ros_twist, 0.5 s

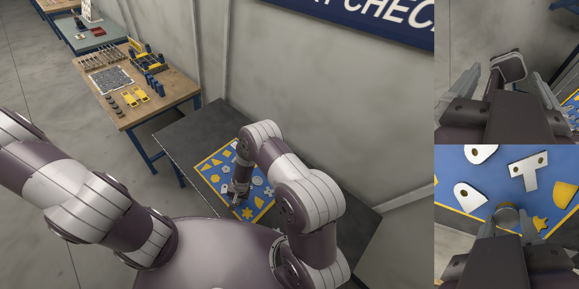R 315 -44 47, 1 0 -100, -8 -100 0, 47. L 169 461 195, 0 0 -100, 84 -54 0, 94. Base. Camera 15 12 873, 59 8 -80, 13 -99 0

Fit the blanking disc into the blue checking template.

right_twist: {linear: {x: -0.002, y: 0.000, z: -0.033}, angular: {x: 0.00, y: 0.00, z: 0.00}}
right_gripper: {position: 0.037}
left_twist: {linear: {x: 0.000, y: 0.000, z: 0.000}, angular: {x: 0.00, y: 0.00, z: 0.00}}
left_gripper: {position: 0.094}
cmd_vel: {linear: {x: 0.000, y: 0.000}, angular: {z: 0.000}}
